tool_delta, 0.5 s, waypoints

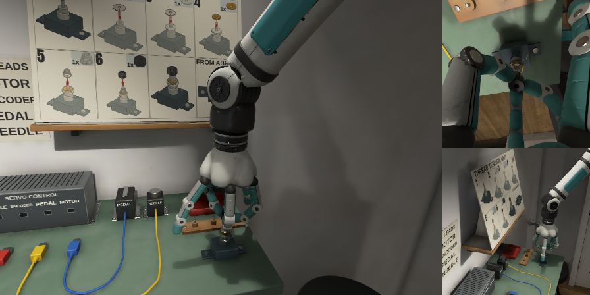R 23 289 428, 0 100 -1, 63 -1 -78, 16, tips 0 -16 132, 90 -30 145, 9 13 132, -9 12 132, -90 -30 145. Camera 368, 2 31 95, 100 -5 0

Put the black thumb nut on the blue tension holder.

R499500506500500500485t500507495m496494496r504495496l500500500
